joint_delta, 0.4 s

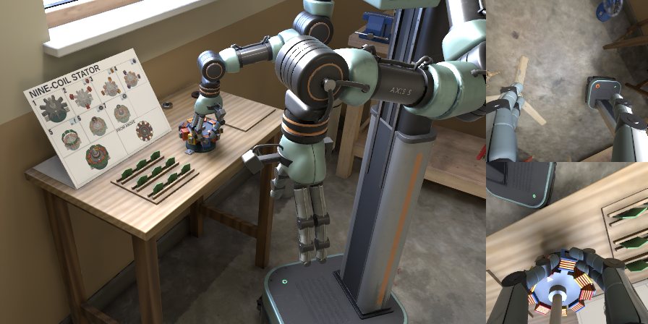R joints -1 -2 80 -4 -77 -19, 415 -228 74, 5 -3 -100, 94 34 3, 20, tips 0 -21 145, 12 11 145, -12 22 147. L joints 18 55 85 54 -105 86, 464 547 375, 0 0 -100, 0 -100 0, 126, tips 0 75 145, 12 -74 147, -12 -74 147. Torso joints 945. Base. Camera 711 1052 835, -26 -80 -54, -96 29 4

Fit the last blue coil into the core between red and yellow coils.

R501497498497501501506t500498500i500508501m500500499 B500500500
